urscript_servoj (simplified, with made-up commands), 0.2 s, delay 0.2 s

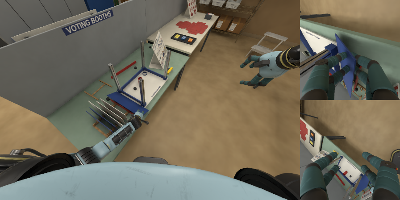R joints 116 88 -99 119 -101 79 32, 488 -398 541, 52 -7 -85, -85 0 -52, 56, tips 19 -37 131, 19 36 131, -19 36 131, -19 -36 131. L joints 5 10 -39 72 -24 -42 33, 486 121 68, 64 3 -77, -71 40 -57, 2, tips 18 4 129, 19 -13 130, -19 -7 130, -19 10 131. Torso joints 872. Base. Camera 124 3 839, 55 4 -83, 7 -100 0
right: servoj([2.0224, 1.5427, -1.7349, 2.0714, -1.7670, 1.3775, 0.5575])
right: rq_move(126)
right: set_thumb([0.019, -0.037, 0.131])
right: set_index([0.019, 0.036, 0.131])
right: set_middle([-0.019, 0.036, 0.131])
right: set_ring([-0.019, -0.036, 0.131])
left: servoj([0.0834, 0.1738, -0.6784, 1.2517, -0.4208, -0.7332, 0.5681])
left: rq_move(251)
left: set_thumb([0.018, 0.004, 0.129])
left: set_index([0.019, -0.013, 0.130])
left: set_middle([-0.019, -0.007, 0.130])
left: set_ring([-0.019, 0.010, 0.131])
set_torso([0.872])
set_base([0.000, 0.000, 0.0000])

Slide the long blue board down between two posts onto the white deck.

right: servoj([2.0216, 1.5427, -1.7357, 2.0723, -1.7680, 1.3762, 0.5586])
right: rq_move(125)
right: set_index([0.019, 0.037, 0.131])
right: set_middle([-0.019, 0.037, 0.131])
right: set_ring([-0.019, -0.037, 0.131])
left: servoj([0.0393, 0.0749, -0.7442, 1.2507, -0.5708, -0.8082, 0.6712])
left: rq_move(255)
left: set_thumb([0.018, 0.001, 0.128])
left: set_index([0.019, -0.007, 0.128])
left: set_middle([-0.019, 0.002, 0.126])
left: set_ring([-0.019, -0.002, 0.125])
set_base([0.000, 0.000, -0.0002])
